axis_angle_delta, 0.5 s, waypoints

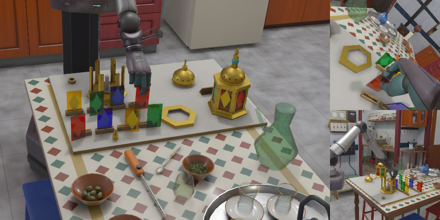R 625 278 98, 10 3 -99, 94 32 10, 0, tips 15 39 124, 23 52 126, 6 53 125, -10 40 61, -21 40 54. Camera 2153 218 1039, -83 8 -55, 4 100 8

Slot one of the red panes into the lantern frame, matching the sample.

position: 0.0 0.0 2.9; thumb: 0.1 1.3 -0.5; index: -0.2 -0.7 -0.3; middle: -0.1 -0.6 -0.3; ring: 0.0 0.1 -0.4; little: 0.0 0.0 -0.2
